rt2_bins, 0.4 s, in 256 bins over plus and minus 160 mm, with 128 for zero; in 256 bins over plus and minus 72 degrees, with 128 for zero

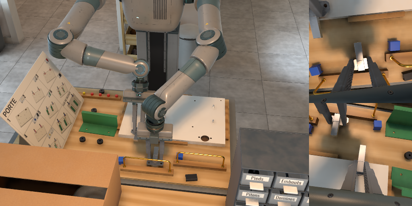R 637 13 854, 46 0 -89, 0 -100 -1, 17. L 770 103 842, 0 0 -100, -5 100 0, 35. Base. Camera 1726 241 1935, -76 -11 -65, -14 99 -1

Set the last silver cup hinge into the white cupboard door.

0 128 128 128 127 128 128 199 128 128 128 128 128 128 255 128 128 128
